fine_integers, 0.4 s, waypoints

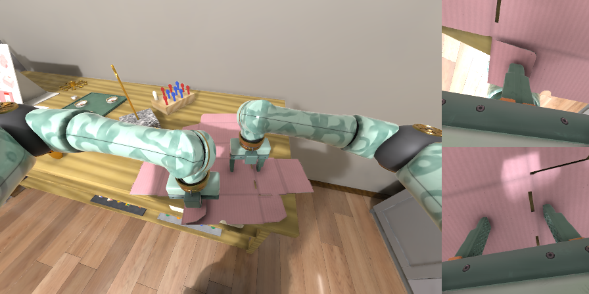R 523 -84 15, 1 0 -100, 1 -100 0, 80. L 393 63 31, 1 4 -100, 0 -100 -4, 0. Base. Head 0 46. Camera 222 0 427, 70 0 -72, 0 -100 0
52267,-8378,1476,-31409,-228,-119,8002,39317,6318,3099,-30984,-33,-127,0,0,0,0,-3,8034

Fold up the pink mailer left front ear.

52194,-8337,230,-31386,-174,-12,8000,39458,6921,5075,-31251,-33,-88,115,-2,4,1,-20,8039
